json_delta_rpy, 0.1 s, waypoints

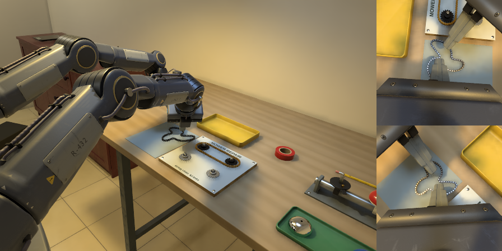R 668 214 56, 27 48 -83, 87 -49 0, 0. L 680 269 57, 10 -55 -83, -99 -17 0, 0. Camera 168 -482 510, 53 71 -46, 81 -59 4

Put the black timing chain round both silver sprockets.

{"right": {"position": {"x": 7.0, "y": 2.8, "z": -23.7}}, "left": {"position": {"x": 6.9, "y": 2.5, "z": -23.2}}}
